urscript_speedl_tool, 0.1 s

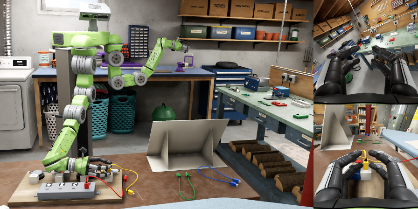R -201 642 1208, 99 13 10, 11 -2 -99, 15, tips 19 -16 146, 18 14 146, -18 16 146, -18 -16 146. L 237 140 2292, 76 10 65, 53 48 -70, 29, tips 18 23 147, 18 -23 146, -18 -23 146, -18 23 146. Base. Camera 726, 1 26 97, 100 -4 0

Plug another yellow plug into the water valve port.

speedl(in_tool([0.000, 0.000, 0.000, 0.00, 0.00, 0.00]), a=5) # right
rq_move(206) # right
set_thumb([0.000, 0.012, -0.002]) # right
set_index([0.000, 0.000, 0.000]) # right
set_middle([0.000, 0.000, 0.000]) # right
set_ring([0.000, 0.000, 0.000]) # right
speedl(in_tool([0.000, 0.000, 0.000, 0.00, 0.00, 0.00]), a=5) # left
rq_move(196) # left
set_thumb([0.000, 0.000, 0.000]) # left
set_index([0.000, 0.000, 0.000]) # left
set_middle([0.000, 0.000, 0.000]) # left
set_ring([0.000, 0.000, 0.000]) # left
set_base([0.000, 0.000, 0.00])
